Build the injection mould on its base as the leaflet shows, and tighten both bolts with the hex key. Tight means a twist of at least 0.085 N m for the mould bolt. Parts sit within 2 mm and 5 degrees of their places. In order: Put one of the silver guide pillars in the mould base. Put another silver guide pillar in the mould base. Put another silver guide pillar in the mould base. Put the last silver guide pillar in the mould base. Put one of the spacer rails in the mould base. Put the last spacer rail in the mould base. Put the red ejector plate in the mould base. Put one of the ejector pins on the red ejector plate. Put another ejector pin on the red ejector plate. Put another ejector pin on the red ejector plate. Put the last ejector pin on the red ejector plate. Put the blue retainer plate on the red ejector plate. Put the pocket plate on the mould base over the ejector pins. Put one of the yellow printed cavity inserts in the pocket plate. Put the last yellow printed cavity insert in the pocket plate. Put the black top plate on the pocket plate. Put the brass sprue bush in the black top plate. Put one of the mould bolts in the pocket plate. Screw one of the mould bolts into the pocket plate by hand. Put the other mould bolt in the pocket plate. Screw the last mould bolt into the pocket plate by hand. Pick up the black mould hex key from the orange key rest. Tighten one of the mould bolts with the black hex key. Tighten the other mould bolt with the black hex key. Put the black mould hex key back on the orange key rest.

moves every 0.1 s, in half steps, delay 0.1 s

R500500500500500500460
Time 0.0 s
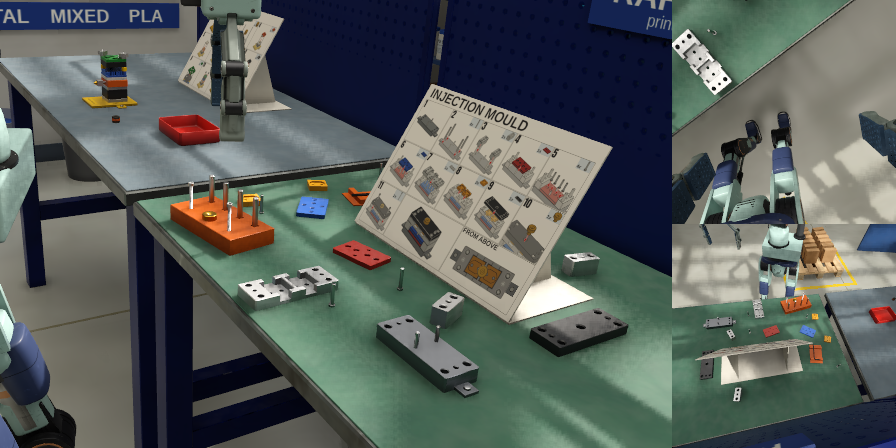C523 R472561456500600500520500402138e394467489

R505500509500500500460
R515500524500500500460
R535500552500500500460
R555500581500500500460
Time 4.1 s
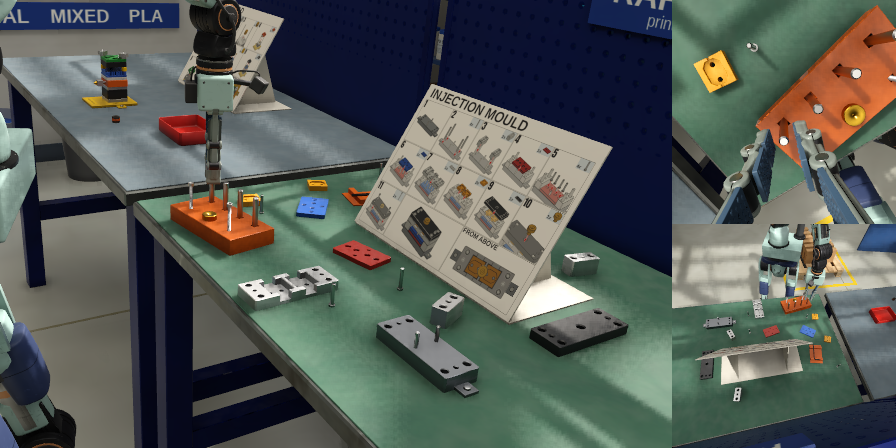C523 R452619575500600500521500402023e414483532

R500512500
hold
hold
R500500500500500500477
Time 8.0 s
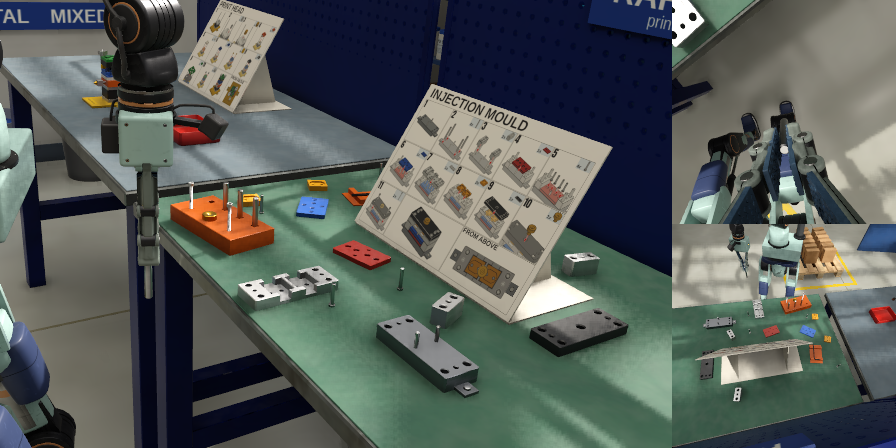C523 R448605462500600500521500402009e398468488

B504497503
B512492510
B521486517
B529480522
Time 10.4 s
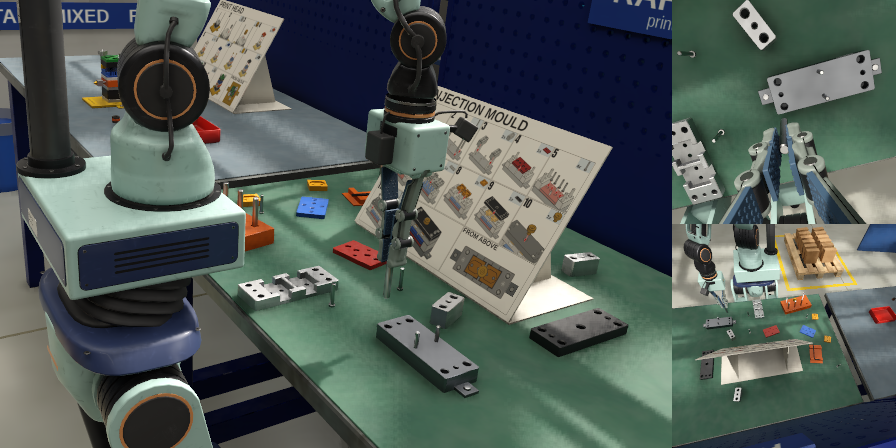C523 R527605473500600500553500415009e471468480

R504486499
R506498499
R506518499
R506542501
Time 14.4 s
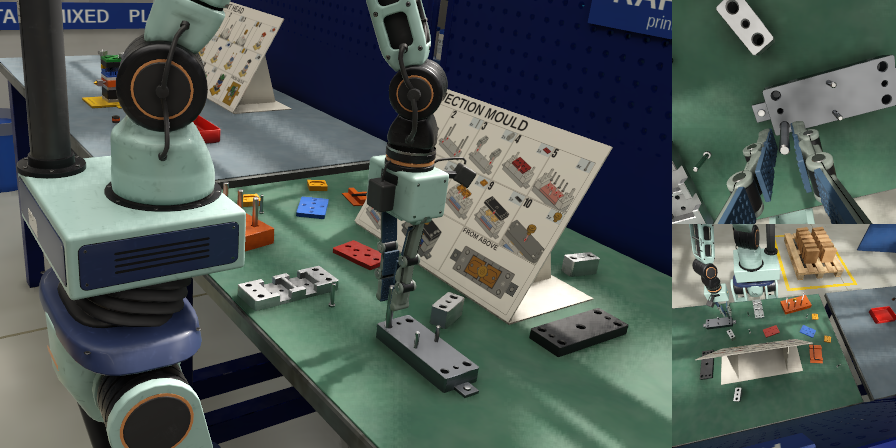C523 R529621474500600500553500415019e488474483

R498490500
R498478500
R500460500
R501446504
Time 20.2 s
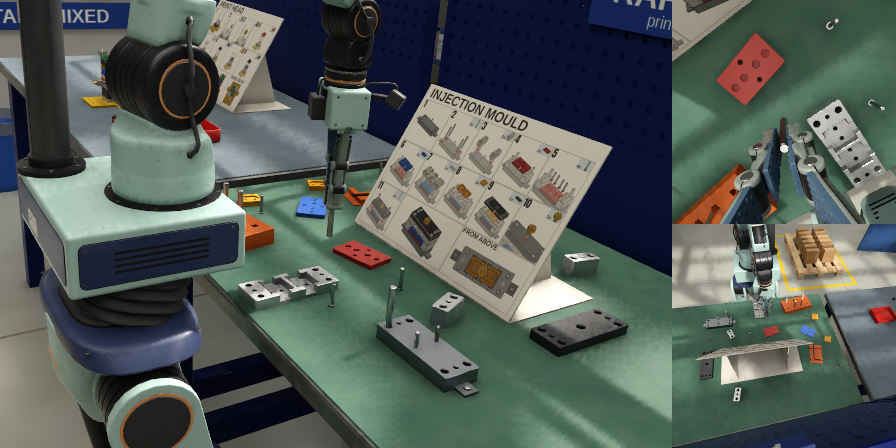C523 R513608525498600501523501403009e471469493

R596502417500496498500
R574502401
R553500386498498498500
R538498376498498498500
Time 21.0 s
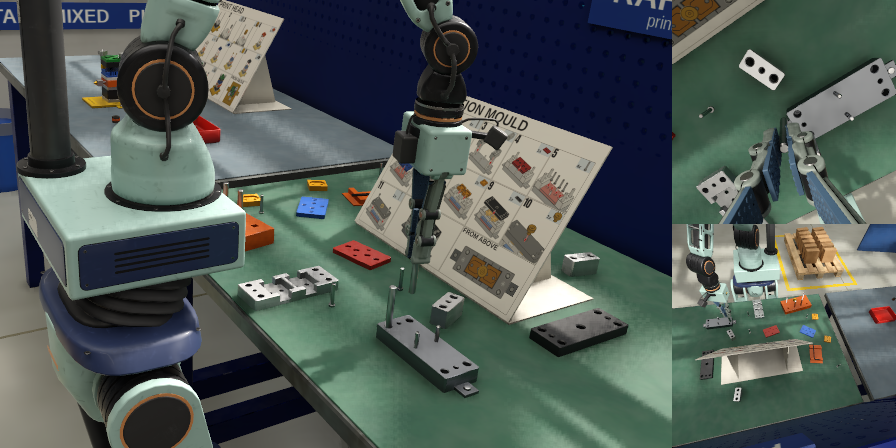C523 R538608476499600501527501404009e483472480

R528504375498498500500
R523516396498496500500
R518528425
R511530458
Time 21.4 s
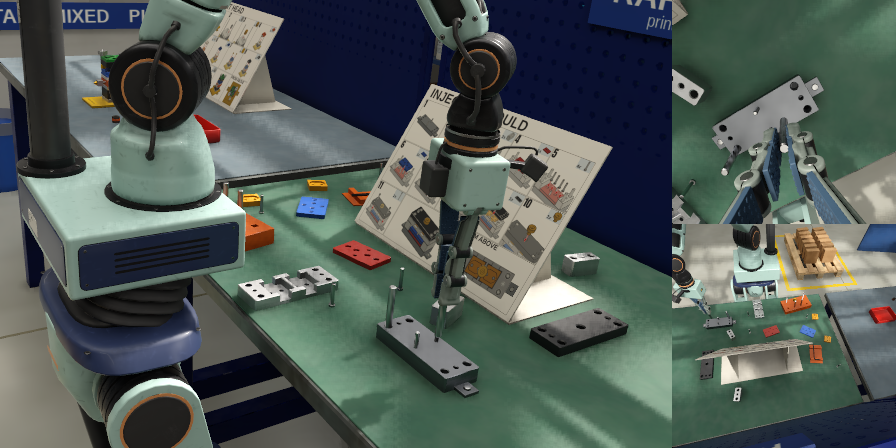C523 R544611451499600501529501404009e491475472

R504526485
R500514500
R500504502
hold
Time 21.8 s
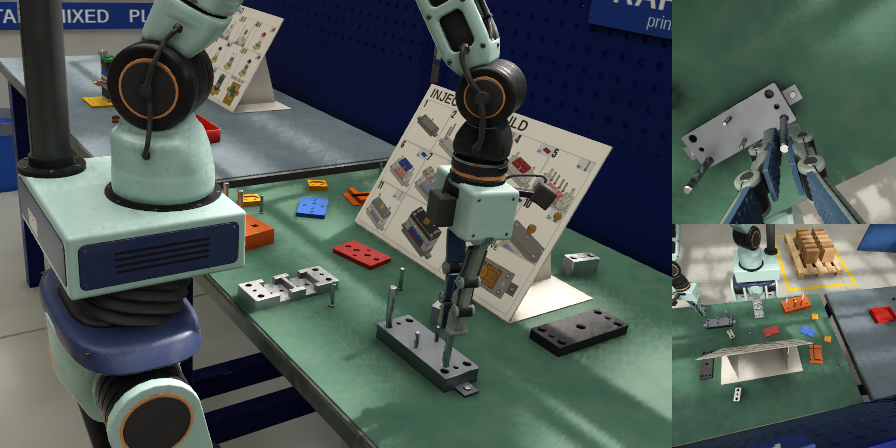C523 R545615448500600500529500404009e494477471

hold
hold
R498502500
R498506500
R500508500
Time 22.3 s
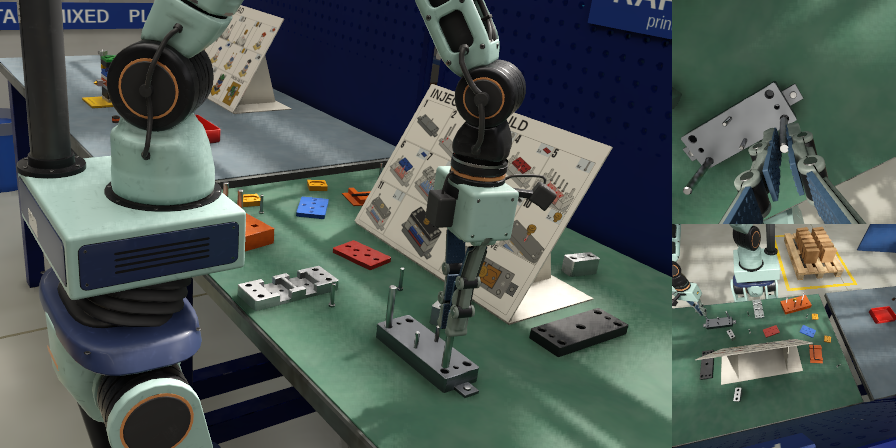C523 R545616448500600500529500404009e495477470

R500510500
R500512500
R500512500
R498512500
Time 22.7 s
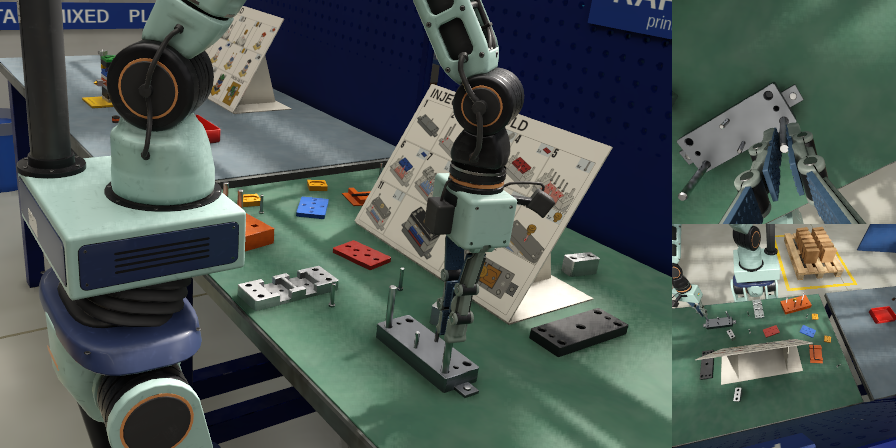C523 R545618448500600500529500404009e496478470

R500510500
R500510500
R500510500
R500510500
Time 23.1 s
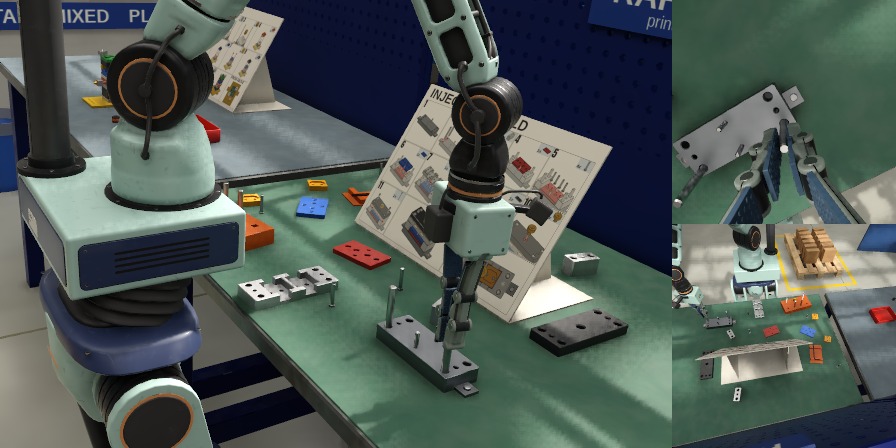C523 R545621448500600500529500404009e498480470

hold
hold
R500500500
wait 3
R500500500500500500510
R500502500
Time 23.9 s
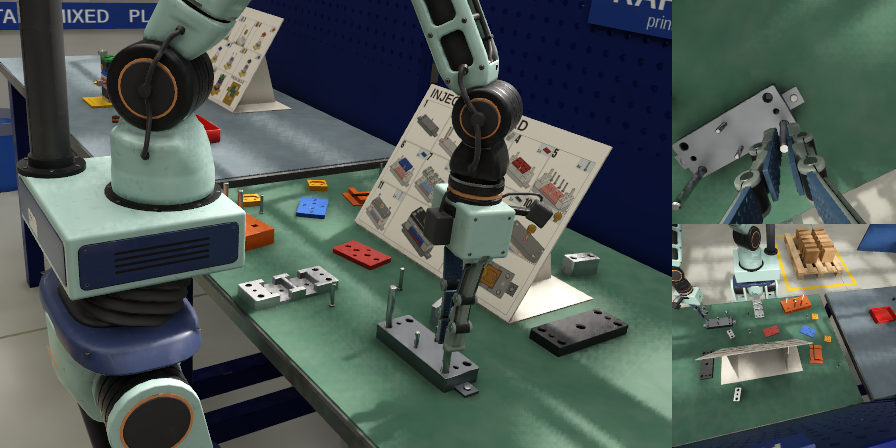C523 R545621448500600500529500404009e498480470

hold
hold
hold
hold
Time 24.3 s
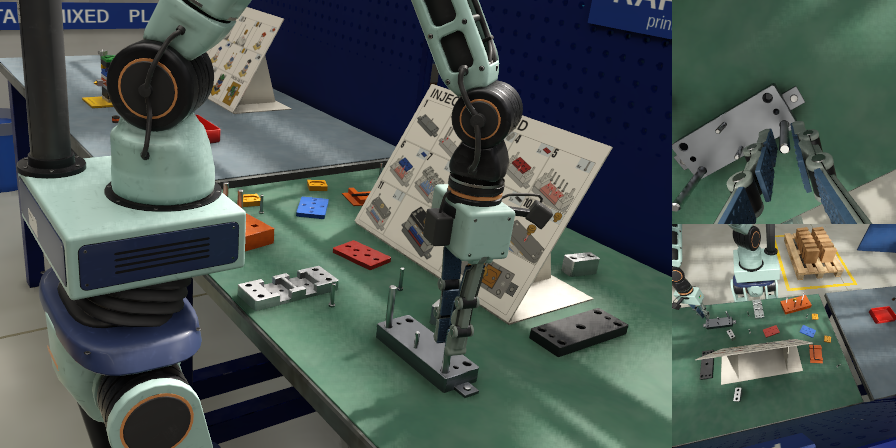C523 R545621448500600500529500404019e499480469

hold
R498490500
R498478500
R500460500
R497450506
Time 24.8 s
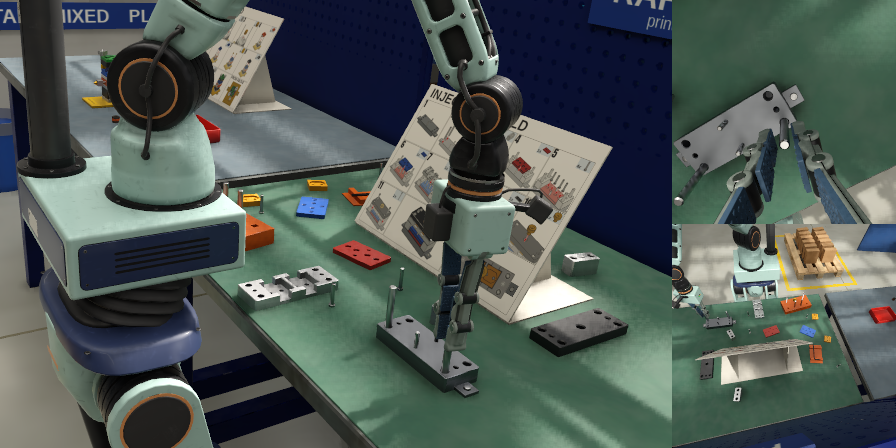C523 R544618448500600500529500404019e495477470

R473454540
R447466574500500500504
R434476594500502500500
R427482602
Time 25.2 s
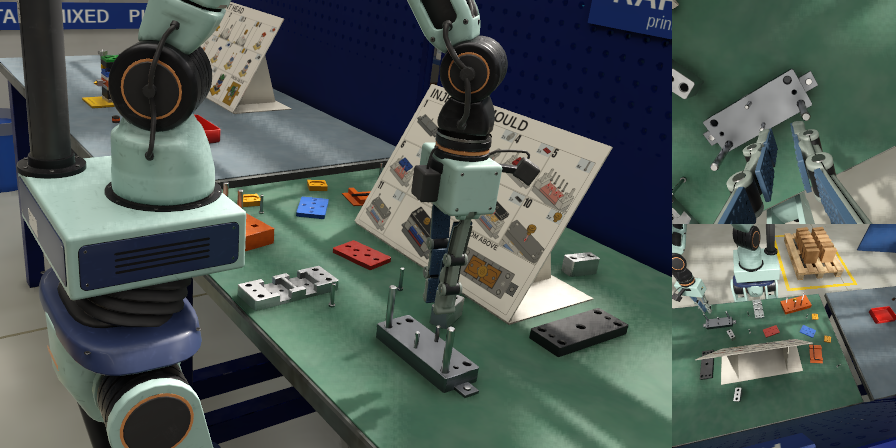C523 R537609459500600500529499404021e481471476

R427486606502502502500
R430490610502502502500
R437494615500502502500
R445496620500504502500
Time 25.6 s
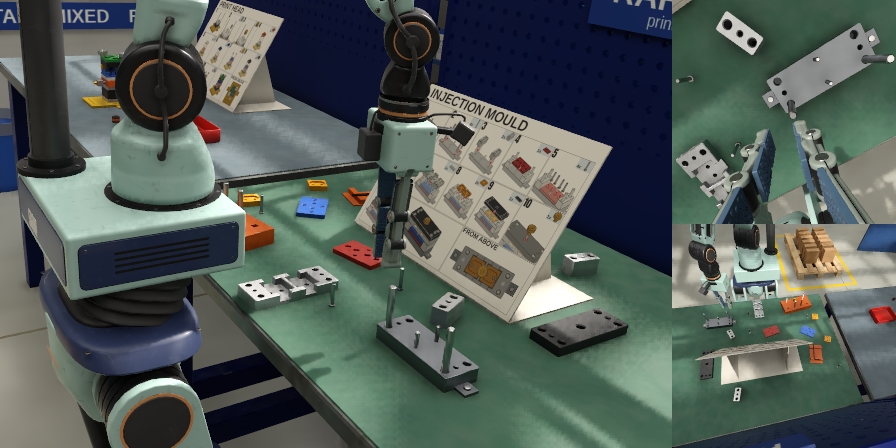C523 R522606483500600500527499404023e466467481

R452498621
R454500621502502502500
R452500621
R450500622504502501500
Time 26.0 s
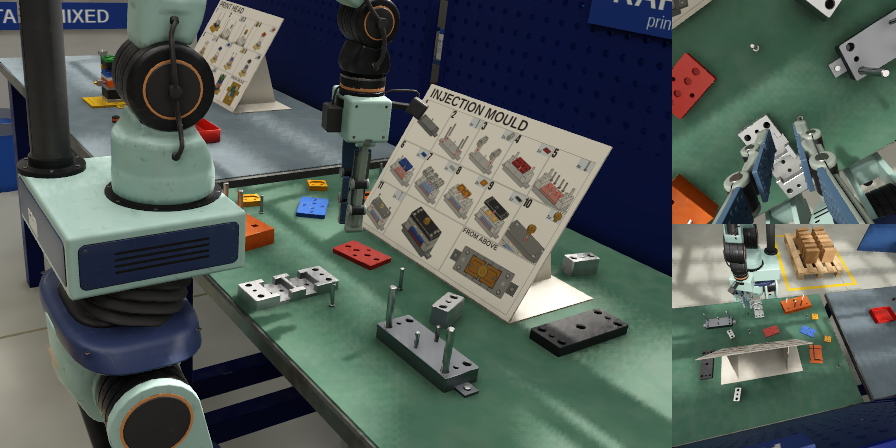C523 R511605509500600499525498403023e463466485

R439502617
R427502606502502502500
R414500598502504502500
R403500592
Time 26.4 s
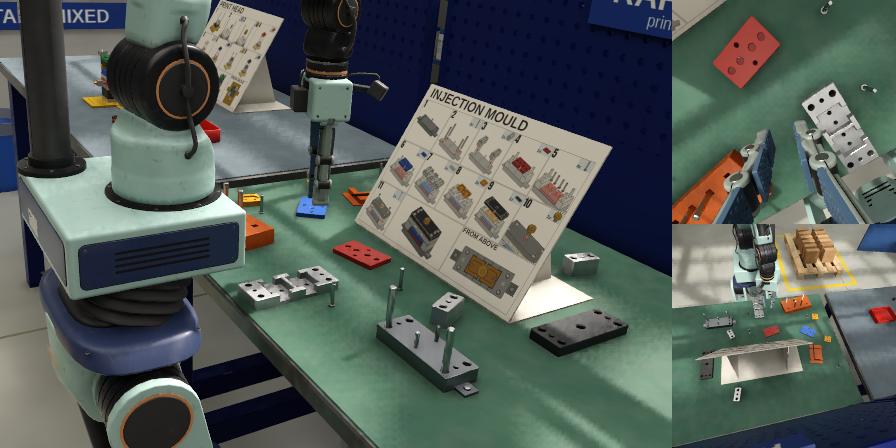C523 R497605533500600499524499403023e462467491

R399500588502502502500
R400502586502502502500
R411508576502502502500
R428514562
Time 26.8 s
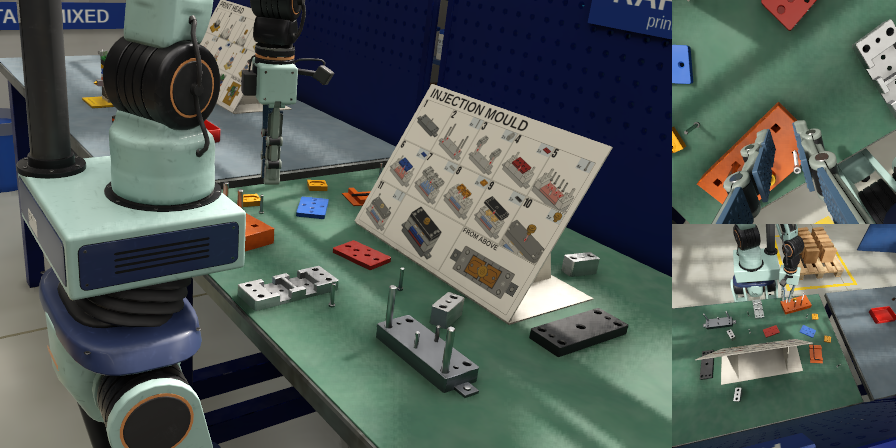C523 R475606551501600499522499402023e460468499

R453518541
R478518519
R495510507
hold
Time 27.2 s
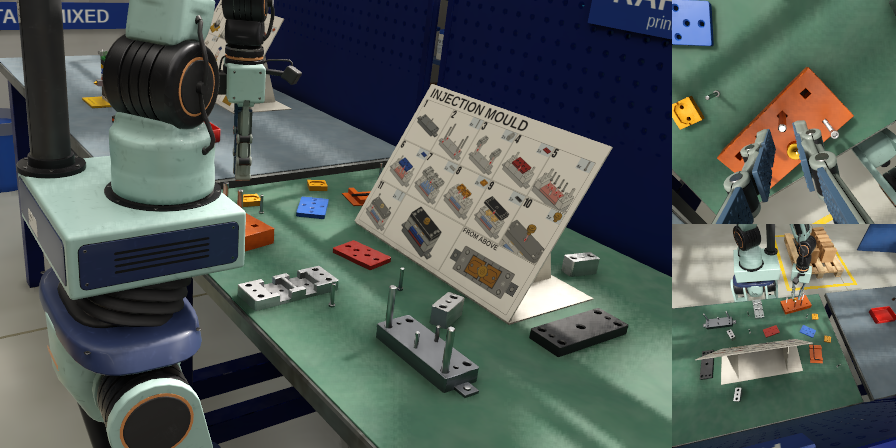C523 R467609559500600499521499402023e461470505

hold
hold
R500506500
R500514500500502500500
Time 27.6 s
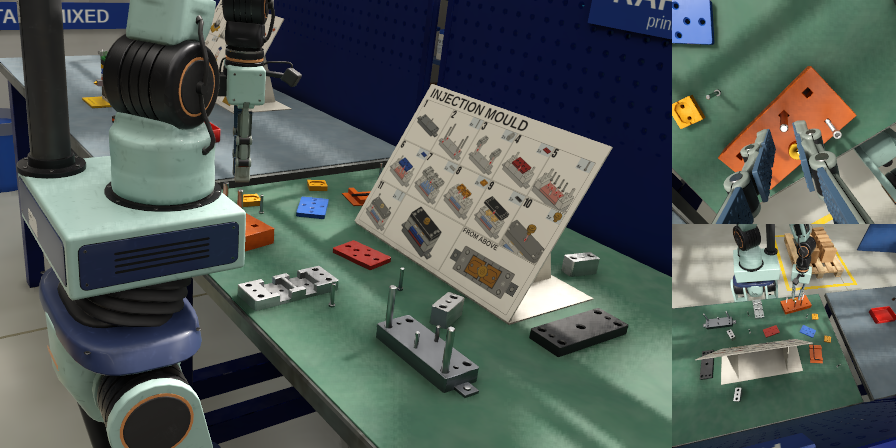C523 R467609559500600500521500402023e461470505

R500526500
R500536502
R500542500
R500540500
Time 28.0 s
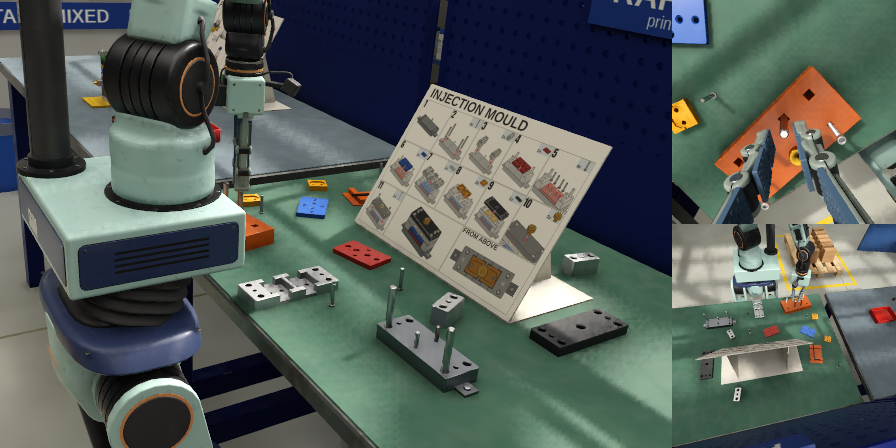C523 R467616559500600500521500402023e463473512

R500530500
R500518500
hold
hold
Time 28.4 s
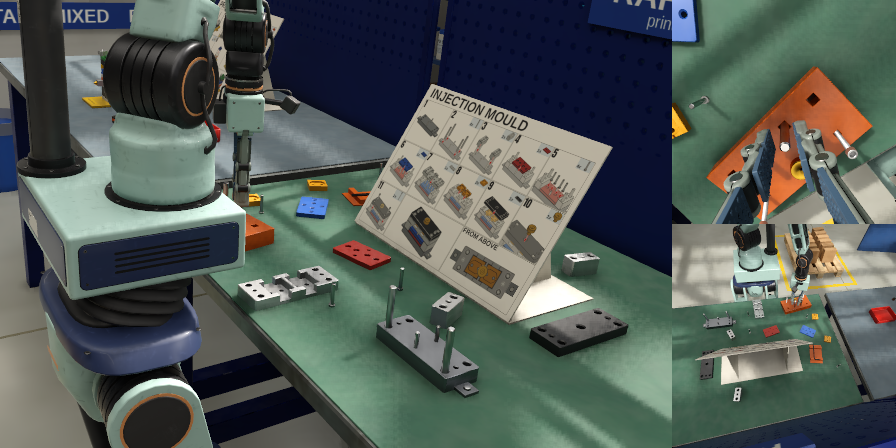C523 R467621559500600500521500402023e464475516

R500500500
R500500500502500500477
hold
hold
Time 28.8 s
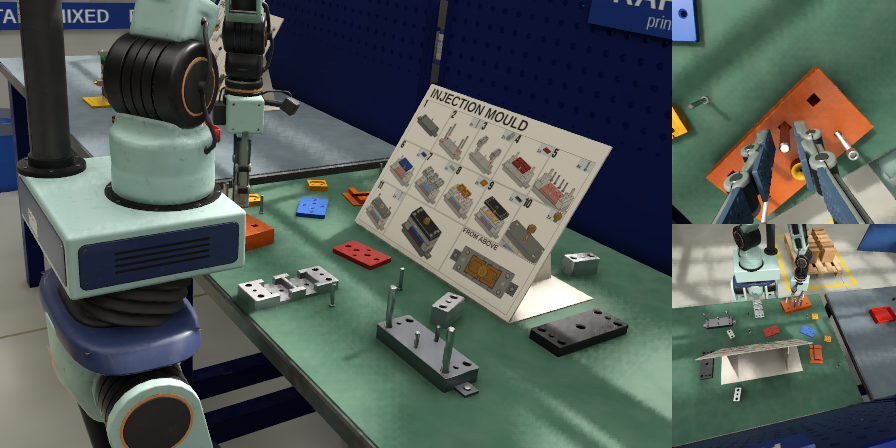C523 R467621559500600501521501402016e464475516

hold
hold
hold
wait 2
R500492500
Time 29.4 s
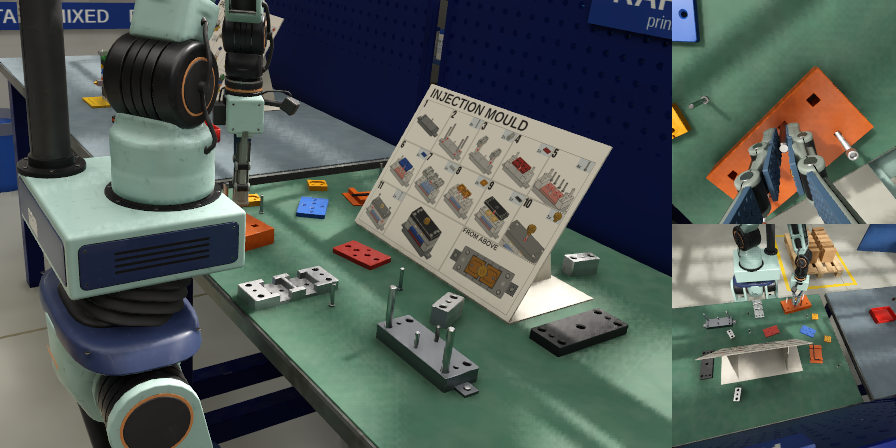C523 R467621559500600501521501402009e464475516

R500480500
R500462500
R504450497
R522452487
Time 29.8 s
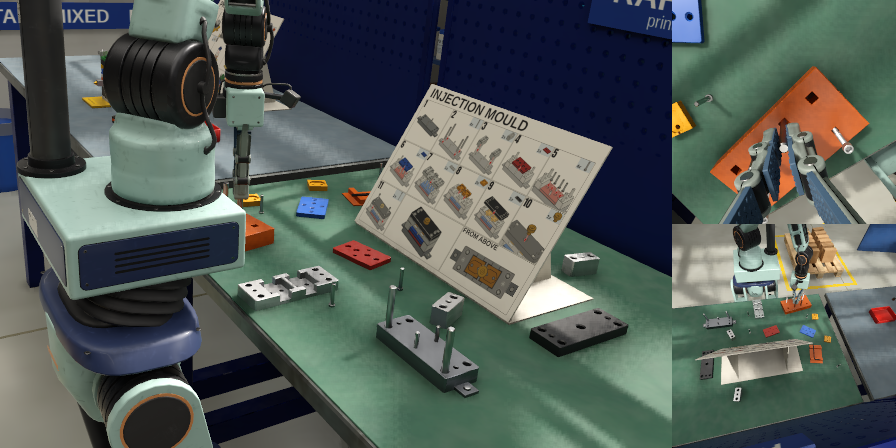C523 R467615559500600501521501402009e462472508

R547462474
R575480458498498502500
R594492445
R603498440500498500500
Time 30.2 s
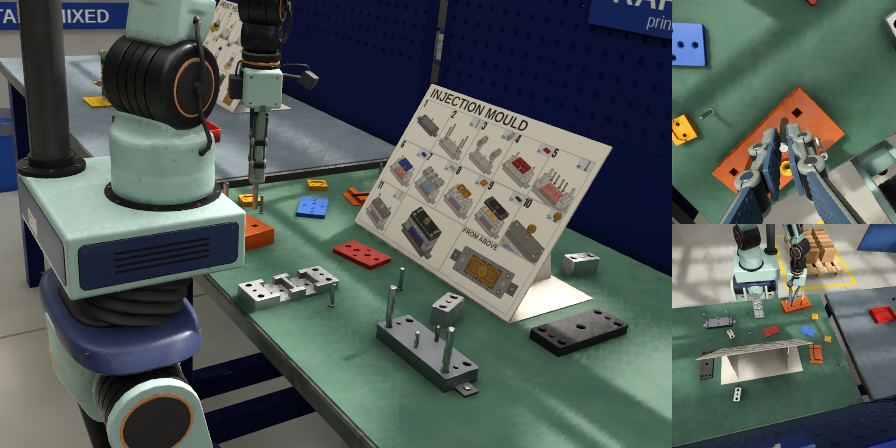C523 R479609552499600501521501402009e464469499

R602500434500496498500
R591500423
R579500413497496496500
R564500401
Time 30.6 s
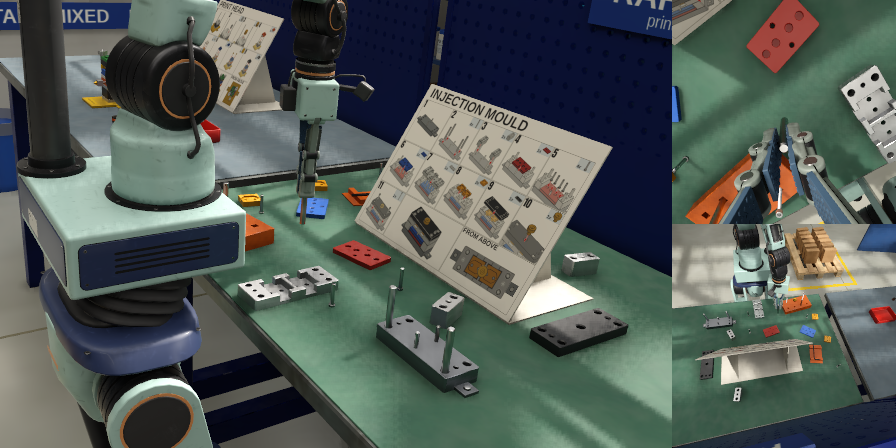C523 R500608536499600501523501403009e468468493

R552500392498498498500
R550500388500496498500
R552500386
R556502392498498500500
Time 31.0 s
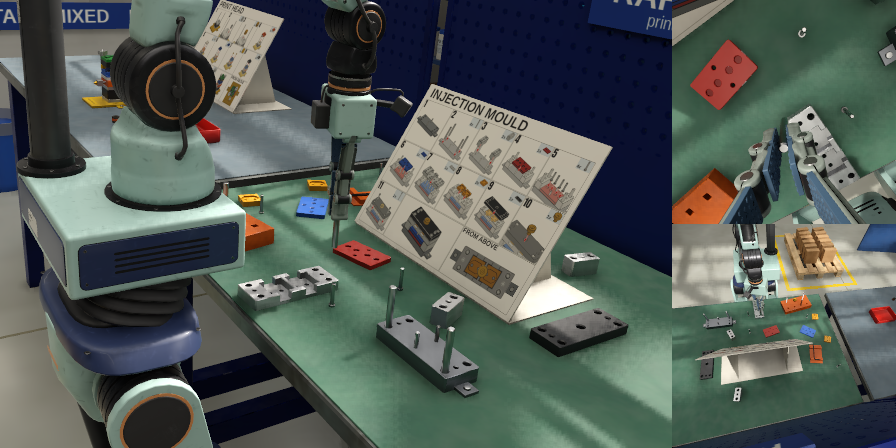C523 R512609512500600502526502403009e468467485

R565506399496496501500
R574510403
R577512409498496498500
R568518422
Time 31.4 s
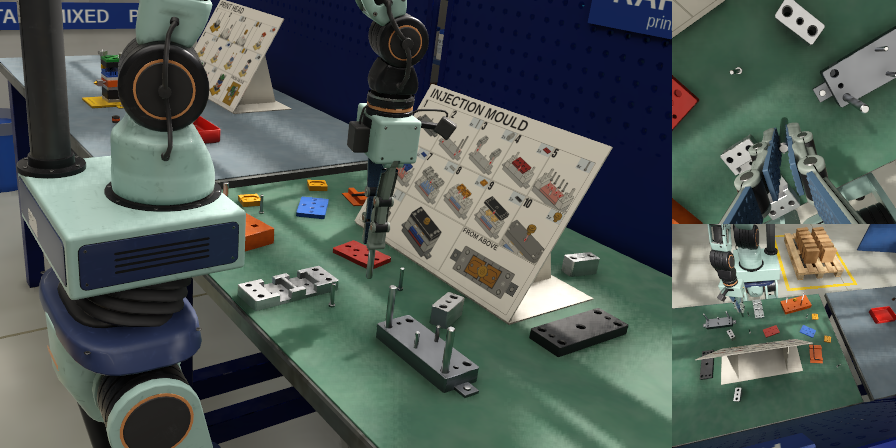C523 R526610490499600501528501404009e478470481

R554522438
R533522463
R516518484
hold
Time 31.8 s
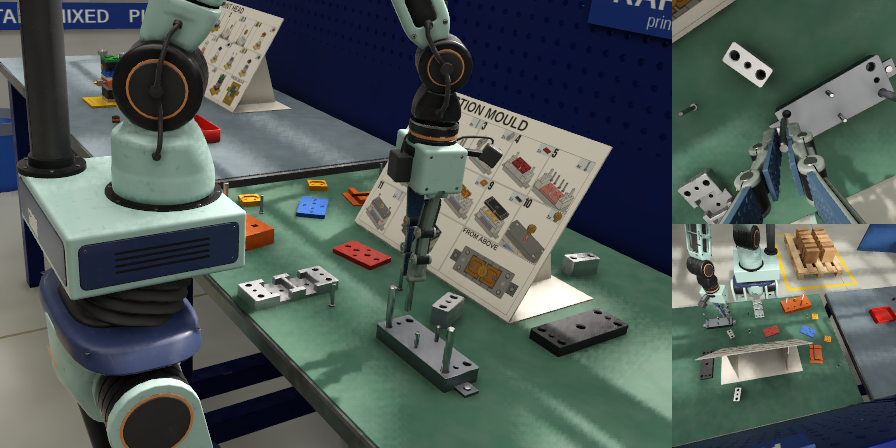C523 R536615478499600501529501404009e486473479

hold
hold
hold
R500502502500498500500
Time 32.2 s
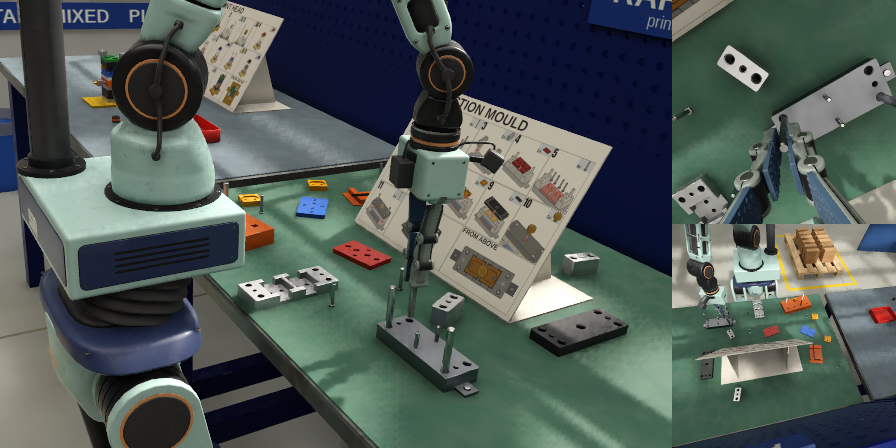C523 R537615478500600500529500404009e487473479

R501504504
R501508504
R500510502
R500510500
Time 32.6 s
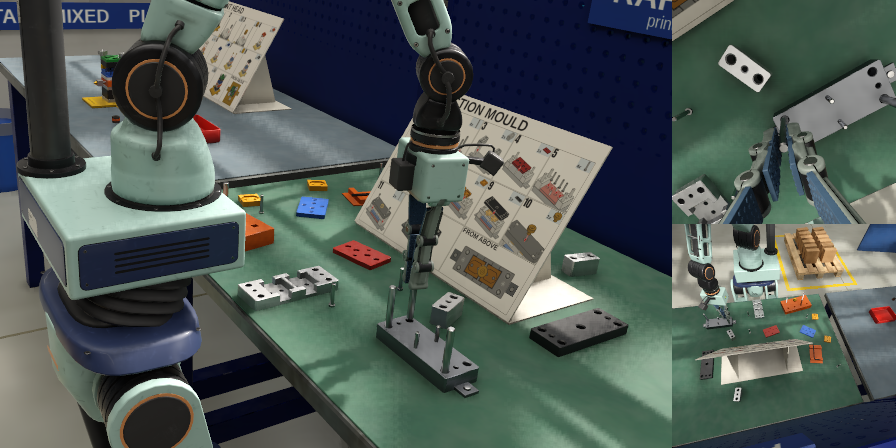C523 R537617479500600500530500404009e488474480

R500510500
R500512500
R500512500
R500510500
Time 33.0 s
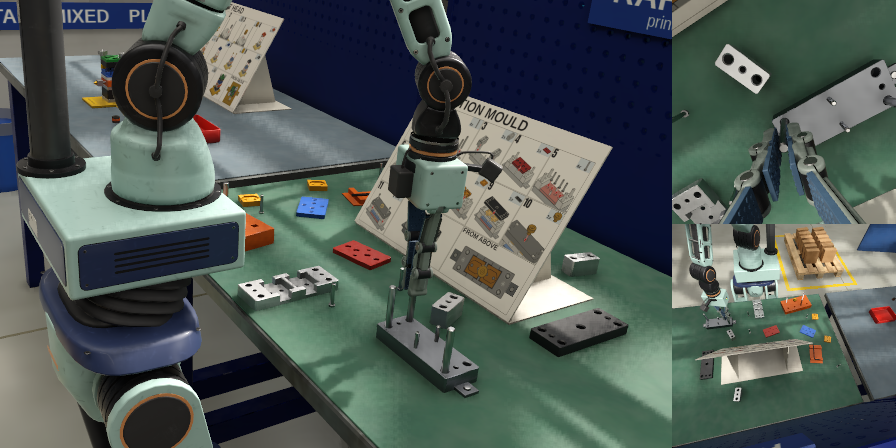C523 R537619479500600500530500404009e490475480

R500510500
R500512500
R500510500
R500500500
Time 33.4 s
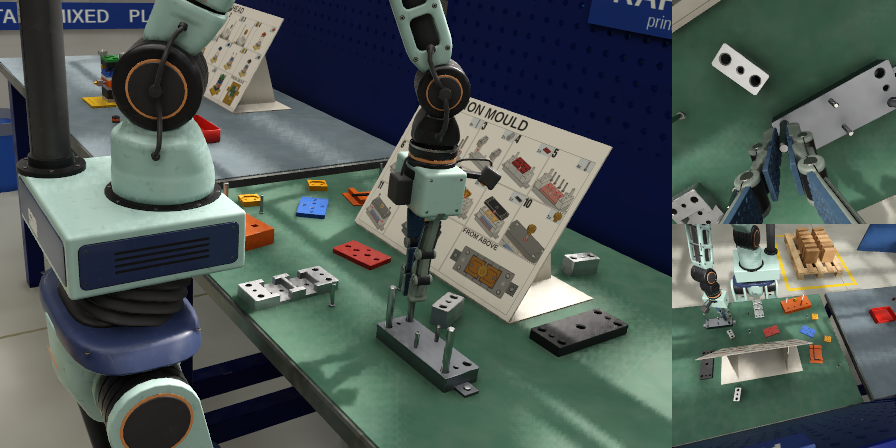C523 R537621479500600500530500404009e492476480

hold
hold
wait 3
R500500500500500500510
hold
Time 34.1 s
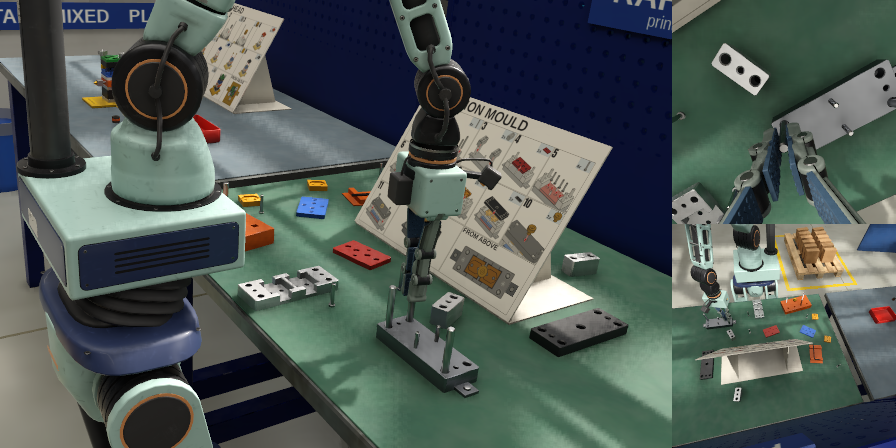C523 R537621479500600500530500404009e492476480

hold
hold
hold
hold
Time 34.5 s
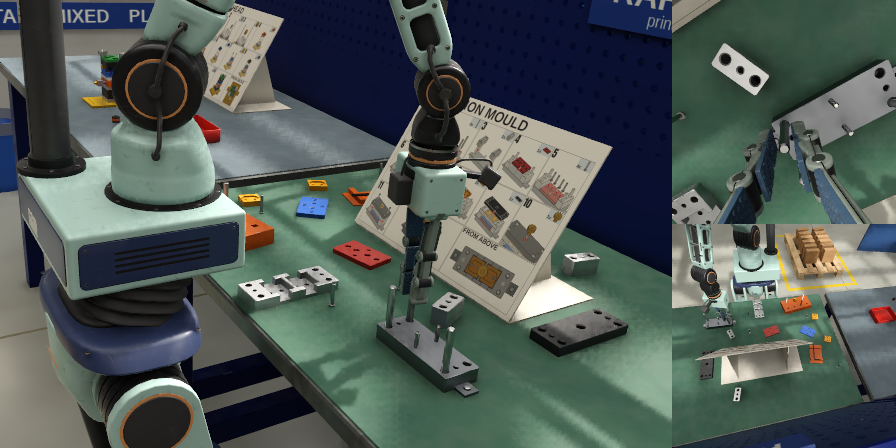C523 R537621479500600500530500404019e492476480

hold
hold
hold
hold
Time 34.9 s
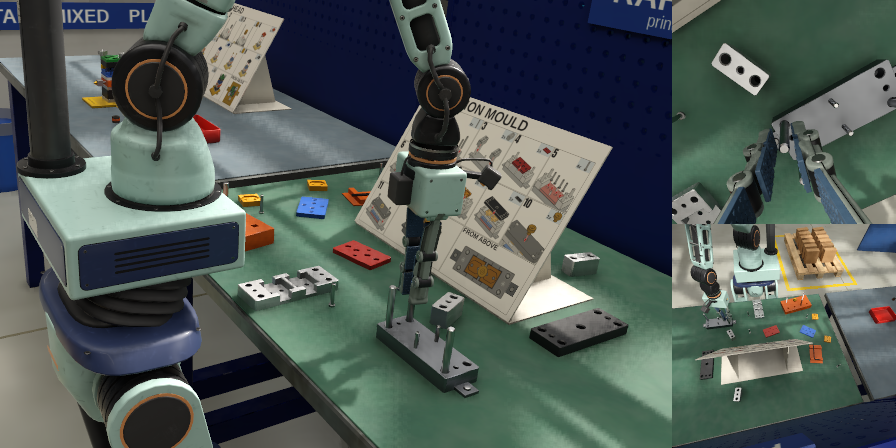C523 R537621479500600500530500404019e492476480

hold
hold
hold
hold
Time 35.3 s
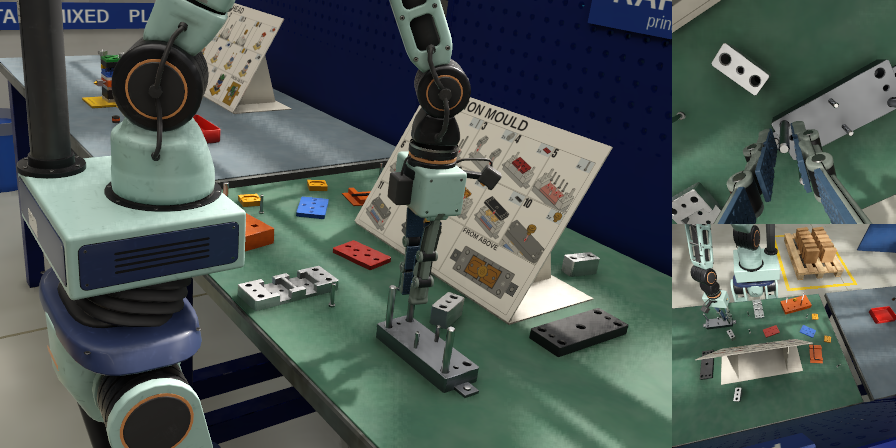C523 R537621479500600500530500404019e492476480

hold
R500490500
R500478500
R500460502
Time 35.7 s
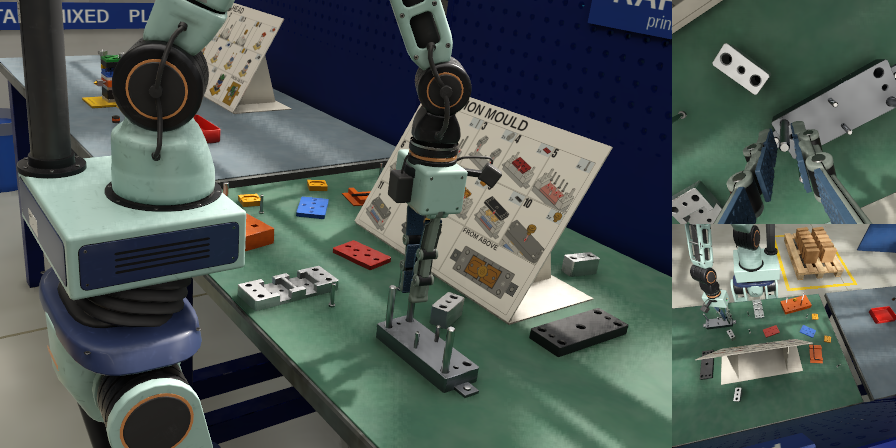C523 R537619479500600500529500404019e490474480

R495448507
R472452532
R446464562500502500504
R426476582
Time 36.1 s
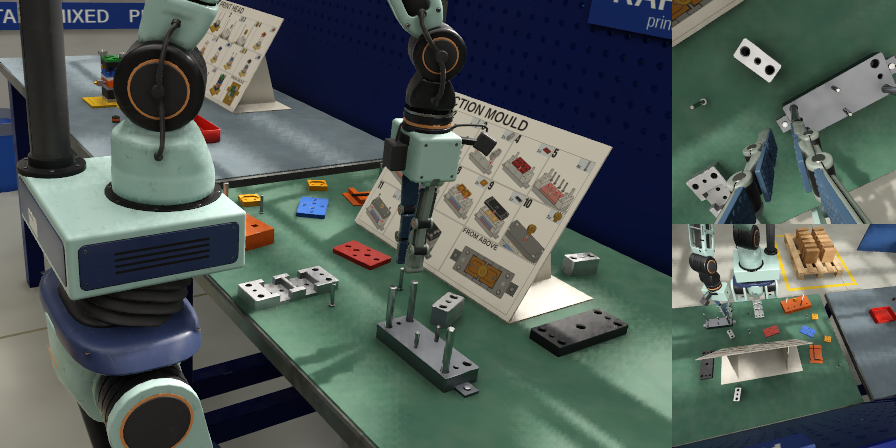C523 R531609486500600500529500404019e477469481

R417484592500502500500
R420488599500502502500
R425490605500504502500
R434494610
